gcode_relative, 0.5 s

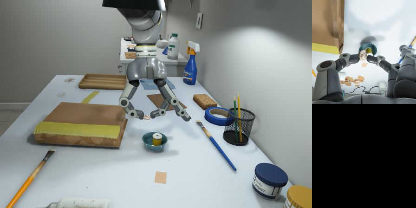R 429 -479 850, -10 -18 -98, 74 -67 5, 17, tips 0 -24 158, 30 105 171, 0 17 160, -30 109 169. Camera -21 -828 1157, 74 53 -42, 61 -79 6

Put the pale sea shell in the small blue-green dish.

G91 G1 X1.0 Y-16.3 Z-19.2 A0.0 B0.0 C0.0 S3.0
